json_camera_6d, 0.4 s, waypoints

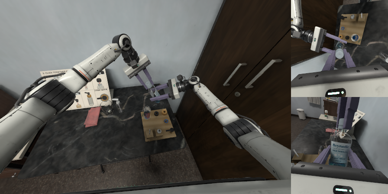R 46 -16 647, -89 25 38, 4 -79 61, 70. L 19 -72 575, 45 57 69, -80 60 3, 33. Base. Head -4 48. Camera 1348, 0 -67 -74
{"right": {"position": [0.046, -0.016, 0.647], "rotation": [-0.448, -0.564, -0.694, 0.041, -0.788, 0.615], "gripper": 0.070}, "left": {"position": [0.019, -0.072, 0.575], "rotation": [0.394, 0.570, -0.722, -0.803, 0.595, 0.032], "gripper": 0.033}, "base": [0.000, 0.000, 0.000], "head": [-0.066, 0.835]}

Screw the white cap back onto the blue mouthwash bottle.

{"right": {"position": [0.047, -0.016, 0.647], "rotation": [-0.448, -0.564, -0.693, 0.030, -0.785, 0.619], "gripper": 0.098}, "left": {"position": [0.019, -0.072, 0.575], "rotation": [0.386, 0.578, -0.718, -0.806, 0.591, 0.042], "gripper": 0.027}, "base": [0.000, 0.000, 0.000], "head": [-0.066, 0.834]}
